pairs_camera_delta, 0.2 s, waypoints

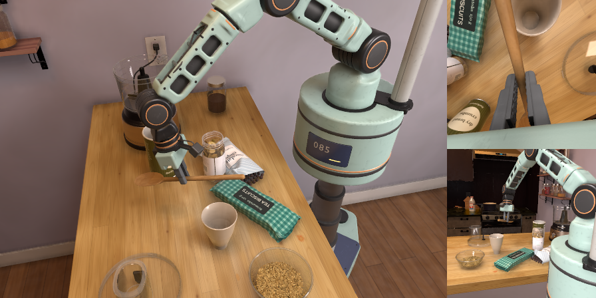R -97 90 950, 27 79 56, -24 62 -75, 11. Camera 1841, -2 -78 -63

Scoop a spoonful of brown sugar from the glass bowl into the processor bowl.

position x=+57 y=+3 z=-36 rotation rx=-1.0 ry=+2.1 rz=-4.1 grip=-11
